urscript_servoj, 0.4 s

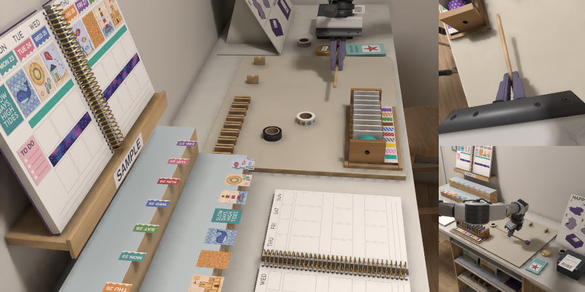R joints 75 100 -110 100 -62 66 95, 679 -160 63, -5 35 -94, 99 16 0, 7. Torso joints 647. Camera 442 1105 647, 35 -77 -53, -93 -37 -8
servoj([1.3067, 1.7393, -1.9120, 1.7538, -1.0739, 1.1433, 1.6614])
rq_move(240)
set_torso([0.647])

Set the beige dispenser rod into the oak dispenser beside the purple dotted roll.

servoj([1.3228, 1.7439, -1.9132, 1.7739, -1.0730, 1.1420, 1.6609])
rq_move(255)
